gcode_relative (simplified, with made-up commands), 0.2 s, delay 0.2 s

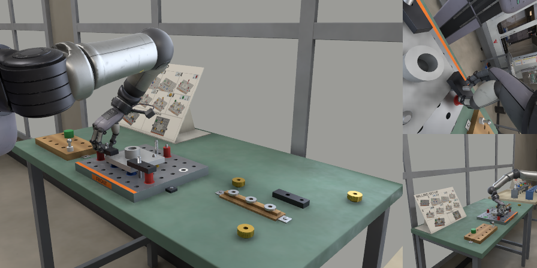R 486 -31 73, 12 21 -97, -87 50 0, 23, tips 11 21 104, 20 56 105, 6 57 106, -8 36 47. Base. Camera -459 -578 421, 93 25 -28, 26 -97 0

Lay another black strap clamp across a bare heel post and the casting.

G91 G1 X0.0 Y0.0 Z0.0 A0.0 B0.0 C0.0 S7.9
